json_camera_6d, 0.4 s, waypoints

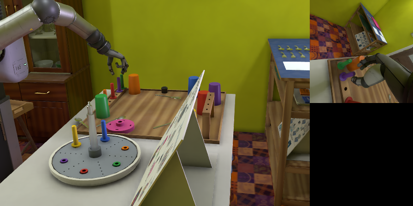R -165 -138 1526, 4 93 36, 94 -16 31, 30, tips 12 18 104, 19 61 105, 5 61 105, -8 34 55. Base. Camera 1336, -4 -93 -37
{"arm": {"position": [-0.165, -0.138, 1.526], "rotation": [-0.345, -0.325, 0.881, 0.938, -0.162, 0.307], "gripper": 0.030, "thumb": [0.012, 0.018, 0.104], "index": [0.019, 0.061, 0.105], "middle": [0.005, 0.061, 0.105], "ring": [-0.008, 0.034, 0.055]}, "base": [0.000, 0.000, 0.000]}

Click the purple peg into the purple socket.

{"arm": {"position": [-0.162, -0.086, 1.545], "rotation": [-0.345, -0.325, 0.881, 0.938, -0.161, 0.307], "gripper": 0.030, "thumb": [0.012, 0.018, 0.104], "index": [0.019, 0.061, 0.105], "middle": [0.004, 0.061, 0.105], "ring": [-0.008, 0.034, 0.055]}, "base": [0.000, 0.000, 0.000]}
